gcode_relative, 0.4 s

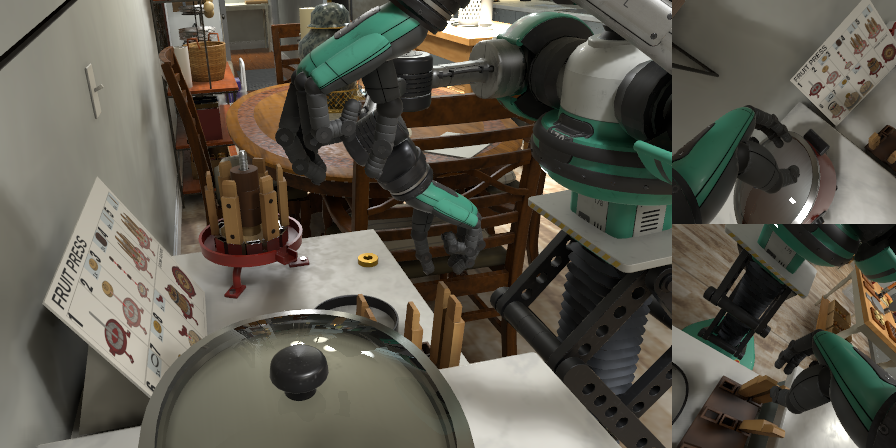R 355 126 203, 2 0 -100, -100 2 -2, 24, tips 15 27 125, 24 66 126, 6 66 125, -10 40 66, -22 39 60. L 536 314 428, -1 -1 -100, -96 26 0, 33, tips 15 -22 124, 23 -71 126, 6 -71 125, -10 -40 66, -22 -39 59. Base. Camera 649 781 591, -20 -89 -42, -97 23 -3

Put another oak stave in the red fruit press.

T1 G91 G1 X-2.6 Y3.4 Z-3.7 A-0.4 B-0.2 C1.0 S24.0
T2 G91 G1 X0.0 Y0.0 Z0.0 A0.0 B0.0 C0.0 S33.7
